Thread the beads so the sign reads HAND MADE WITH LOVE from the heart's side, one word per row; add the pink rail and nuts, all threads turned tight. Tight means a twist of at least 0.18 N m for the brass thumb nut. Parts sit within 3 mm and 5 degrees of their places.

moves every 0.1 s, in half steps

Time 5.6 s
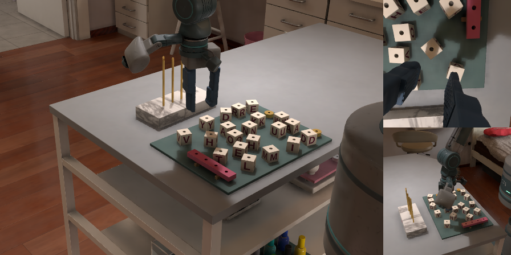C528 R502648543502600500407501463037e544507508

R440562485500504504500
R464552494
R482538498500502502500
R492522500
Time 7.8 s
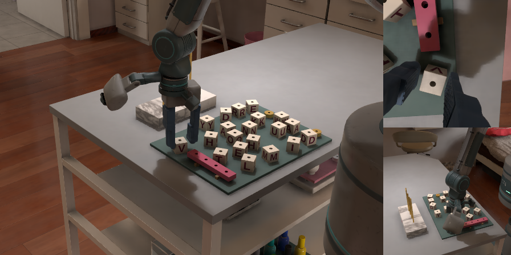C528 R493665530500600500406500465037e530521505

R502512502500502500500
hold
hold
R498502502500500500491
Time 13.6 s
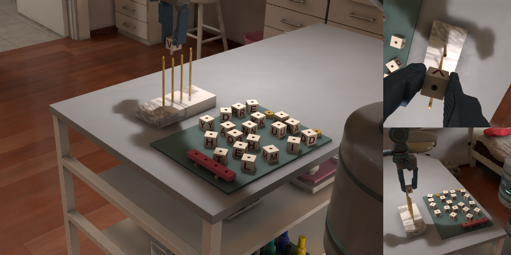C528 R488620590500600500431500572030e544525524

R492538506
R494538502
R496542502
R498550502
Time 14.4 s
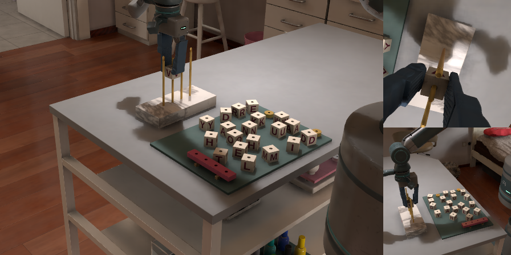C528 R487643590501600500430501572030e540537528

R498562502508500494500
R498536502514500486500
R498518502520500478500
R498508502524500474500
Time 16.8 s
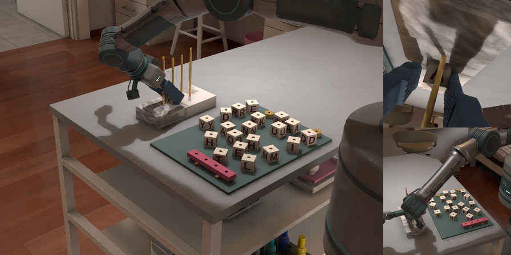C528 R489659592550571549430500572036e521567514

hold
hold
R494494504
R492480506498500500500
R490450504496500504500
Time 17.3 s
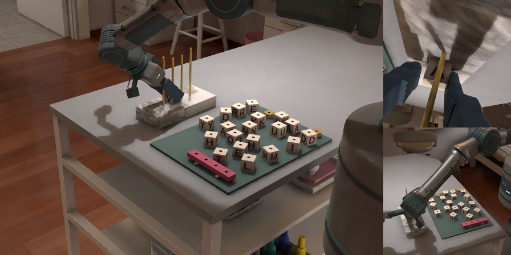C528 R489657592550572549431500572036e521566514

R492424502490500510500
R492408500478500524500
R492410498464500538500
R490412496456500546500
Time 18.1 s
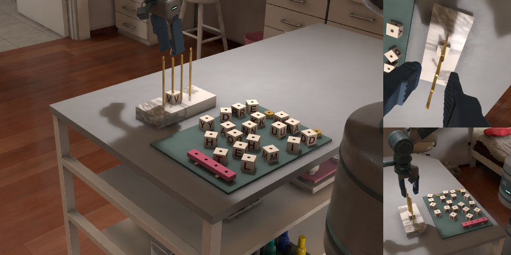C528 R486624590513598513430500572036e538528521

R510478474482496520500
R529496448484492514500
R545508430486486512500
R557524417492484506500
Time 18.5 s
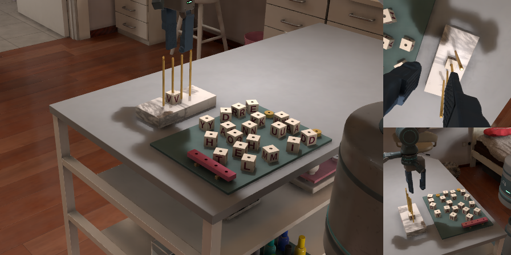C528 R492622580501600502426500567036e546515519

R561532413496484502500
R559540409496482500500
R561542411498482500500
R561544413498484498500
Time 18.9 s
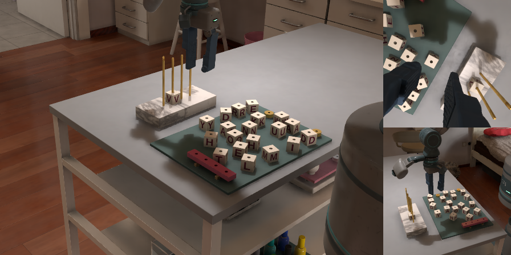C528 R505629562499600501418499557036e552503511

R561546413498484498500
R559550415498484498500
R559554417498484498500
R555560419498484498500
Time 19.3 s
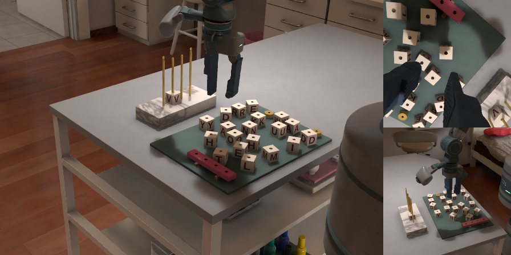C528 R518638544499600501412499548036e554497507

R551568425498486498500
R543574438498488498500
R530572454498492498500
R516560474
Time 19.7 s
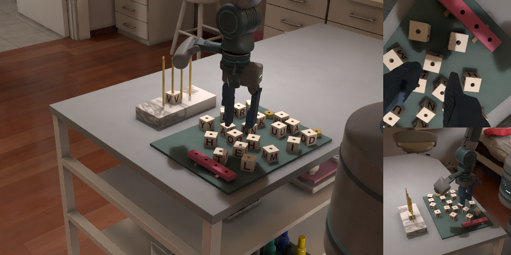C528 R528652531500600500408500540036e550501508

R506544488500498500500
R500524496
hold
hold
hold
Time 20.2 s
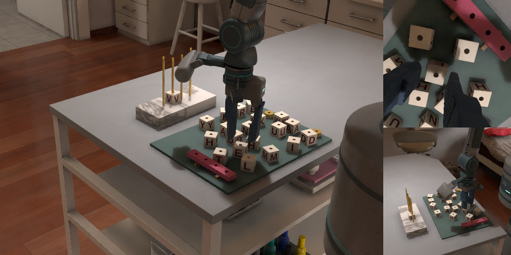C528 R529657530500600500408500539036e548504510

hold
R496522500
R496542498500498500500
R496548498
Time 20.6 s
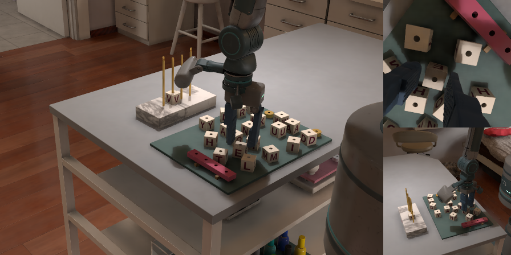C528 R529663530500600500408500538036e546508511

R496540500
R500524500
R502512498
hold
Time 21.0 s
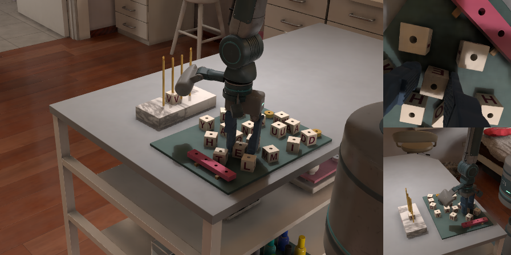C528 R530666529500600500408500538036e544512514

hold
R496502500
R496502500500500498492
hold
hold
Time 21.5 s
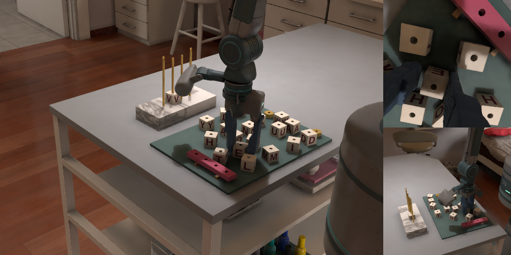C528 R529666529500600500408500538035e544511513

hold
hold
hold
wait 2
R498478500
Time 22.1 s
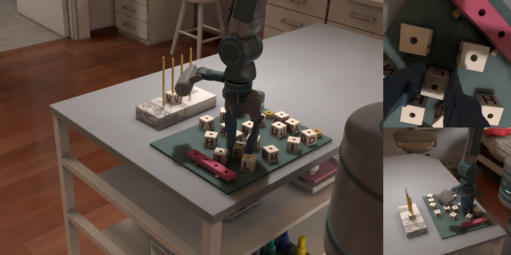C528 R530666529500600500408500538030e544512513

R496450502
R490424508500502500500
R484414516500504500500
R470412532500506500500
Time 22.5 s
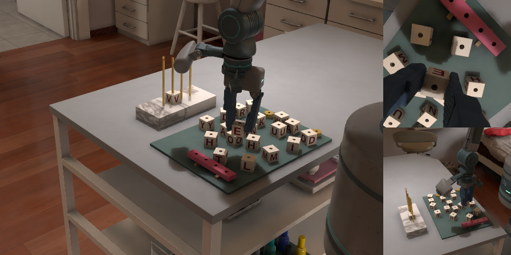C528 R528650531500600501408500540030e550501508

R458418546498508500500
R447428559498512498500
R439438567500514498500
R433448573500516500500
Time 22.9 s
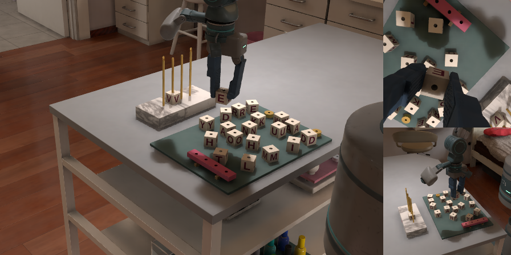C528 R517635543501600500412500548030e555496505

R431458577500516500500
R431464581500516500500
R429470583502516500500
R427472583502518502500
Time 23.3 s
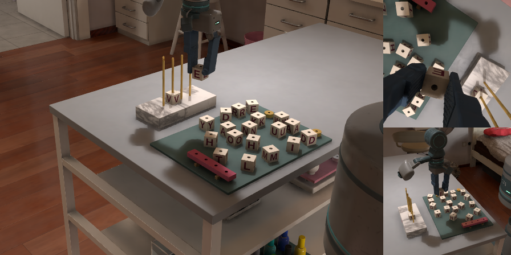C528 R503627560501600500418501558030e551501509

R427472581502518502500
R427472581500518500500
R427476581502516500500
R433484575502514500500
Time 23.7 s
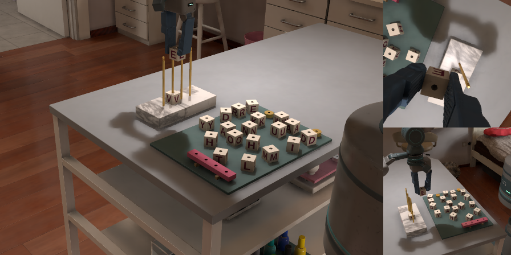C528 R489621576501600499426501567030e545513516

R443490563502512502500
R458500546502510502500
R472508530
R484510516
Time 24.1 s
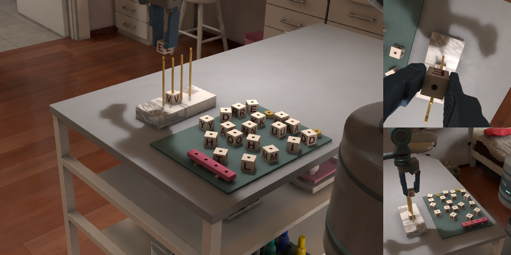C528 R482620584500600500430500572030e541524521

hold
hold
hold
R494516502
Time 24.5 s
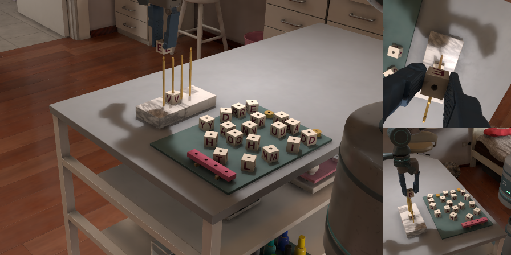C528 R482621584500600500430500571030e541525522

R494530502
R494544502
R496550502
R498566500
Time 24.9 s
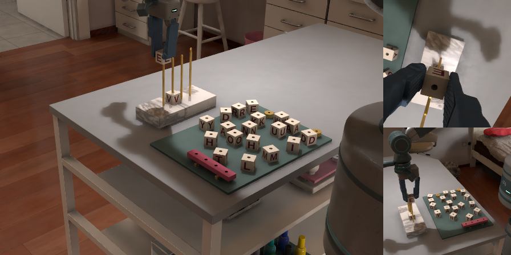C528 R481629584500600500430500571030e540529523

R498582500
R496592502
R496590502
R498574502504502496500
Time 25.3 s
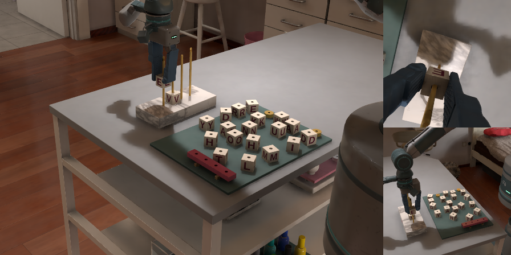C528 R481647584500600500430500572030e537538525

R498554502508502492500
R496530500514500484500
R498514502522500478500
R498506502526500474500
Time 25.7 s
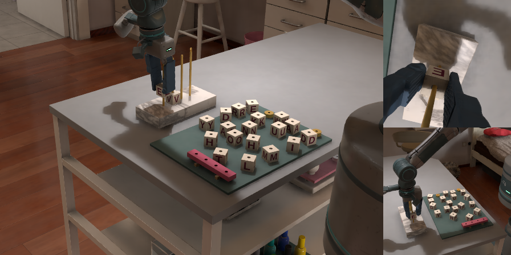C528 R482651585512599512431500572030e533542523

R498504502526500472500
R498504502526500470500
R498504502526500472500
R496504502522500474500
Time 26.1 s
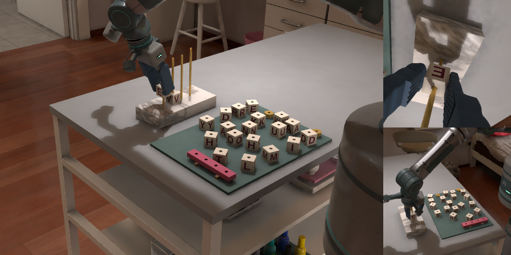C528 R482651585530591530430500572030e526547517

R496508502518500480500
R498526502510500488500
R496542502
R498546502500500500500
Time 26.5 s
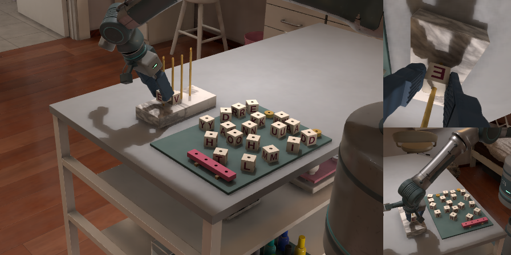C528 R482657585536586535430500572030e523555515

R498538502
R496522502
hold
hold
R496506502500500500506
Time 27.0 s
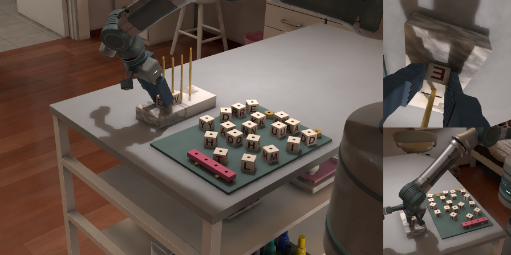C528 R482659585536586535430500572030e523558515

hold
hold
hold
hold
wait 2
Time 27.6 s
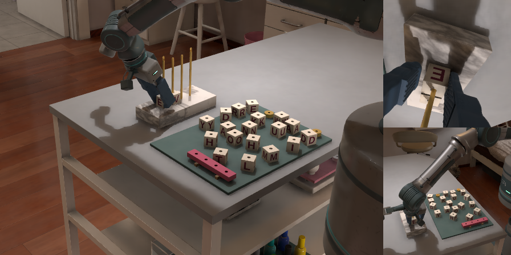C528 R482660585536587535430500572036e523558515

hold
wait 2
R494494502
R494480504
R492452504498500502500
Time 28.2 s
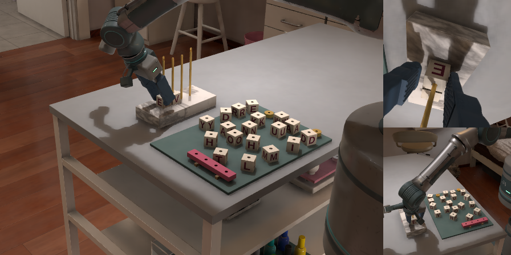C528 R482657585536587535430500572036e523556515

R494428504494500506500
R492406502484500516500
R492400498472502528500
R490400496468502532500
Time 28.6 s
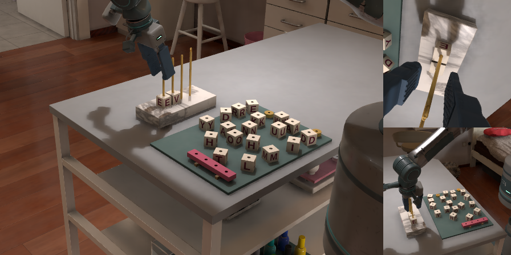C528 R481637585523595523431500572036e528540517

R490408496468500532500
R492426496474498526500
R496446496480496520500
R506468486484488514500
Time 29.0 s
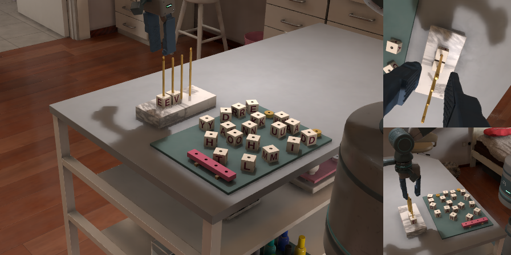C528 R481623583507600507429500570036e537527519

R518484476486478510500
R536500462490462508500
R551512451492448506500
R563524441494440502500
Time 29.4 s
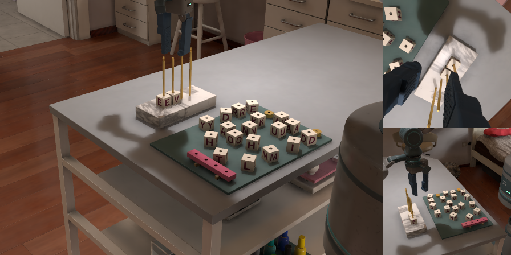C528 R490623575500600502411499546036e544515517

R565532439496438500500
R565538439498438498500
R565538441498438498500
R565540441498438498500
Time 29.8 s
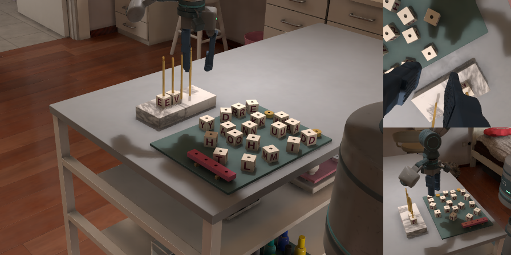C528 R504630562500600501400500503036e550505512

R567544441498438498500
R567550439498438498500
R565554439498438498500
R563564441498440498500
